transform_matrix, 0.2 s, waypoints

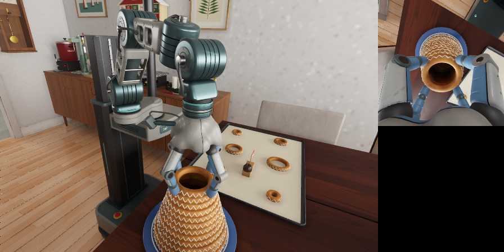R 514 -344 184, 0 0 -100, 28 96 0, 92, tips 0 -54 157, 57 0 157, 0 58 158, -55 0 157. Base. Camera 684 -660 478, -46 78 -41, 85 52 4
matrix: -0.959 0.284 0.001 0.514 0.284 0.959 -0.001 -0.344 -0.001 -0.001 -1.000 0.184; gripper: 0.092; thumb: 0.000 -0.054 0.157; index: 0.057 0.000 0.157; middle: 0.000 0.058 0.158; ring: -0.055 0.000 0.157
base: 0.000 0.000 0.000

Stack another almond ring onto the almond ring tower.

matrix: -0.959 0.284 0.001 0.515 0.284 0.959 -0.001 -0.344 -0.001 -0.001 -1.000 0.185; gripper: 0.090; index: 0.057 0.000 0.158; middle: 0.000 0.057 0.158; ring: -0.054 0.000 0.157
base: 0.000 0.000 -0.001
